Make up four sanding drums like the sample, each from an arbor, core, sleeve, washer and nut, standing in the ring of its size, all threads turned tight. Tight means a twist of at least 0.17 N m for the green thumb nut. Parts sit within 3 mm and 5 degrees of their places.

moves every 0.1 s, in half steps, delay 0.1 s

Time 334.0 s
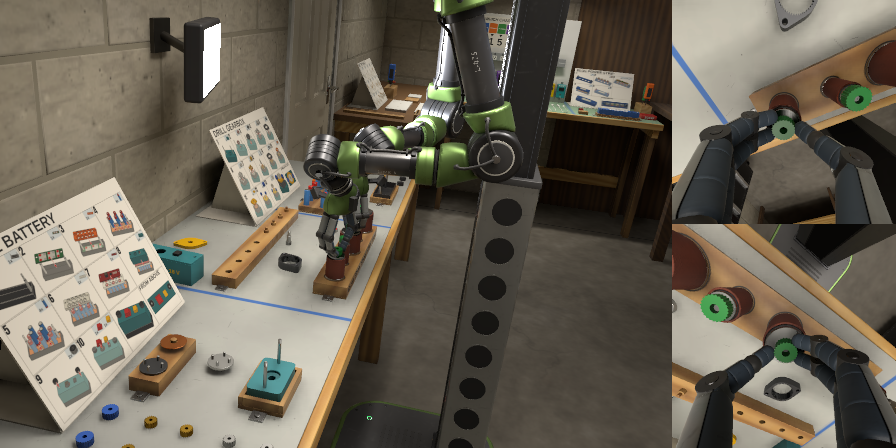C521 R521636603500600499548500412020t500481644i512518646m488518646e581574657 L512636564500600500565500576019t500520645i512484645m488483646e584567535

R502496499500360500500t500500499 L501496502500360500500
R502496499500352503500t500501500 L500494500501352502500t500500499
R500496497500352503500i500501500m500502500 L498494501501352502500
R499496498498364504500t500499501i500502500 L497496500501364502500t500501500i500498500m500498500
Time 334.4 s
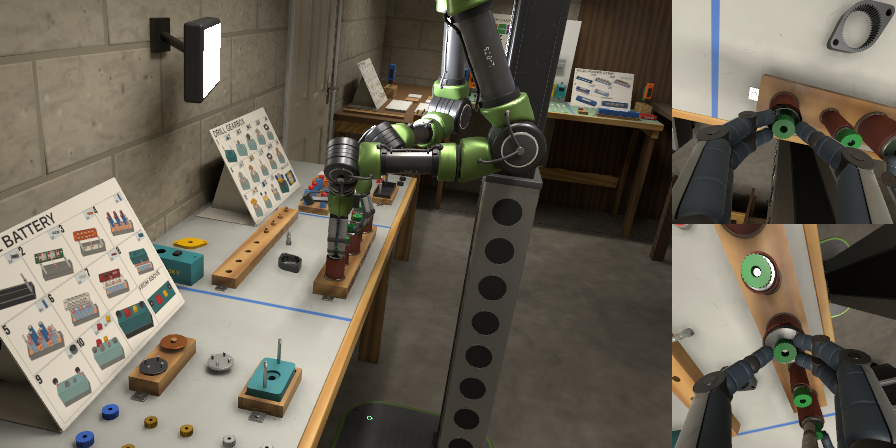C521 R522636603501600500594499465022t500480644i512519646m488519646e587572665 L512636564501600499499501600022t500521644i512482645m488481646e594562536

R499496498498378504500 L499498498501378502500t500500501
R499496498497396503500t500498501i500496500m500496500 L497498500503396503500t500499501i500502501m500503500
R497498497497426503500t500498501i500496500 L498498501501428504500t500497501i500502501
R497500497 L497500503t500501500i500503501
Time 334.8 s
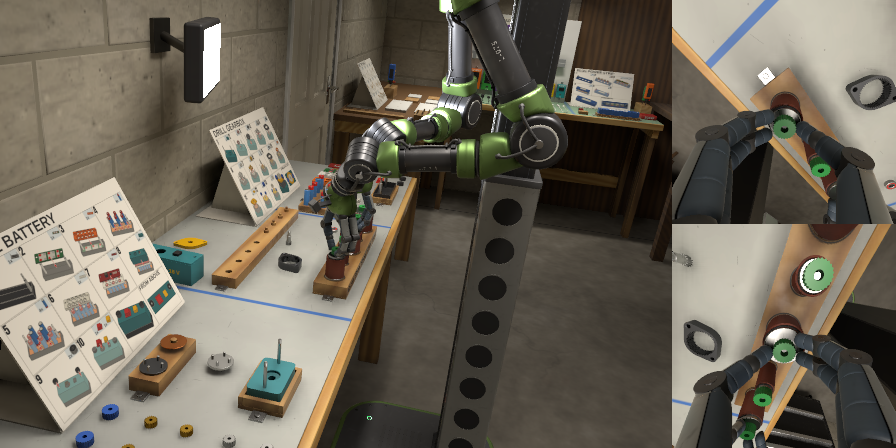C521 R522636603501600501594499533022t500478645i512517646m488518646e596569671 L512636564502600499436502577021t500521645i512482646m488482646e601556524

Rt500502500i500499500m500499500 L497500503501482504500t500499500i500499500m500499500
Rt500507498i500497499m500497499 Lt500495498i500502499m500502499
Rt500512496i500493497m500493497 Lt500490497i500506498m500506498
Rt500513495i500490496m500491496 Lt500488495i500509497m500509497
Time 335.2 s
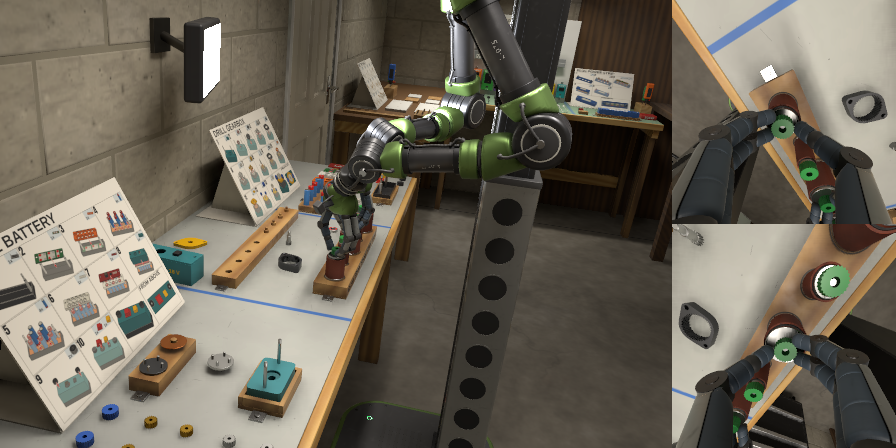C521 R521636603500600500592500540018t500482645i512517646m488517646e597569671 L512636564500600500430500571019t500519645i512483646m488483646e600555521

Rt500510496m500491497 Lt500492497i500507498m500507498
Rt500506498i500493498m500494498 Lt500491497i500507497m500509497
R500500500500504500500 L500500500500506500500i500507498
R500500503500528500500 L502500499500530500500
R500502503500558500500m500494499 L502500499499558498500
